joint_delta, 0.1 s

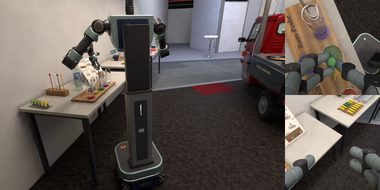R joints 31 24 126 34 -103 98, 580 -260 1298, 75 18 -64, 23 -97 0, 57, tips 0 -38 145, 12 37 146, -12 36 146. L joints -11 45 132 55 -91 66, 376 267 1051, 19 -27 -94, -83 -56 0, 3, tips 0 12 145, 12 -13 147, -12 -4 145. Torso joints 867. Base. Camera -1316 328 1430, 89 -27 -38, -30 -95 -2

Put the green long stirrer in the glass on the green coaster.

R500499500499500500501t500500500i500500500m500500500 L501495499496497498497t500499500i500501500m500500500 B500500500
